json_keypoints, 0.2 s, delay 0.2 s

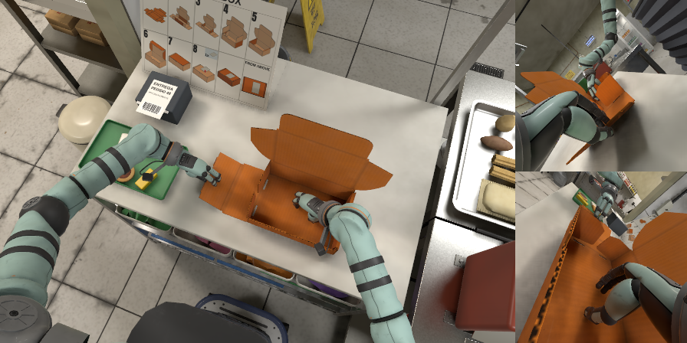R 478 -90 16, 4 6 -100, 50 86 7, 35, tips 13 15 104, 18 63 105, 3 63 105. L 465 169 35, 1 -45 -89, -2 89 -45, 5, tips 13 -29 105, 17 -47 106, 4 -47 106. Base. Camera 182 -88 978, 35 15 -93, 36 -93 -2
{"right": {"points": [473.8, -97.9, 135.9, 464.5, -113.7, 14.2, 491.9, -66.4, 18.3], "thumb": [12.7, 15.4, 103.8], "index": [17.6, 62.6, 105.4], "middle": [3.4, 63.0, 105.3]}, "left": {"points": [463.6, 223.0, 141.8, 464.6, 179.7, 29.2, 465.2, 157.5, 40.5], "thumb": [12.8, -29.4, 104.8], "index": [17.5, -46.6, 105.7], "middle": [3.8, -47.2, 105.9]}, "base": [0.0, 0.0, 0.000]}

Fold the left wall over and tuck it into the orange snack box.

{"right": {"points": [472.5, -99.4, 125.3, 463.1, -114.4, 3.3, 491.3, -65.7, 8.3], "thumb": [13.6, 13.7, 105.0], "index": [17.6, 62.8, 105.4], "middle": [3.4, 63.2, 105.4]}, "left": {"points": [464.8, 222.7, 140.8, 465.6, 177.4, 29.2, 466.1, 159.3, 38.5], "thumb": [17.8, -64.3, 84.7], "index": [16.5, -24.2, 92.6], "middle": [4.5, -34.2, 98.1]}, "base": [-0.1, 0.1, 0.000]}
